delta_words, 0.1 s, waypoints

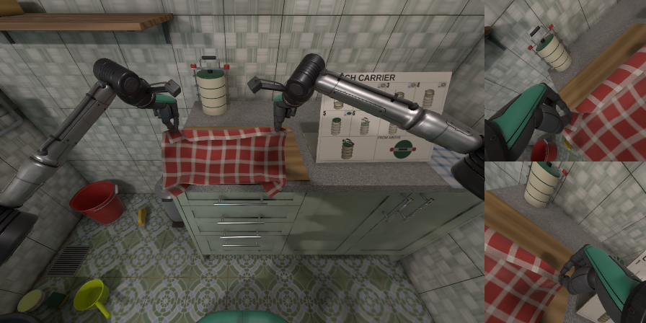R 113 313 486, 0 100 3, 1 -3 100, 0, tips 16 41 123, 17 55 124, 6 45 63, -10 43 56, -22 41 51. L -217 312 479, 2 100 4, -13 5 -99, 0, tips 16 -40 123, 16 -54 124, 6 -45 63, -10 -43 56, -22 -42 51. Base. Head 0 40. Camera 1363, 0 69 72, 100 0 0

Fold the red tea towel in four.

R right 3 up 29 near 13 tipnear 2t501514495i502485494m500500500r500500500l500500500 L right 1 up 27 near 12 tipnear 2 cw 1t501485494i503515493m500500500r499500500l500500500 B500500500 E495500
